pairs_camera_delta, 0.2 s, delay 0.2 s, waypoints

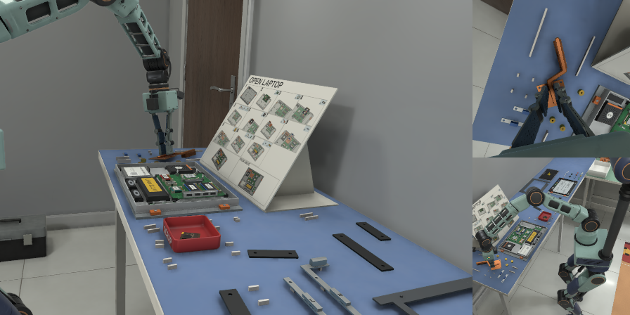R -229 -30 1365, 8 98 16, 88 0 -47, 16. Base. Camera 329, 7 -97 -23

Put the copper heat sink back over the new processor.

position x=+1 y=+5 z=+0 rotation rx=+0.1 ry=+0.0 rz=+0.0 grip=-8 | base forward=+0 left=+0 turn_left=+0.0
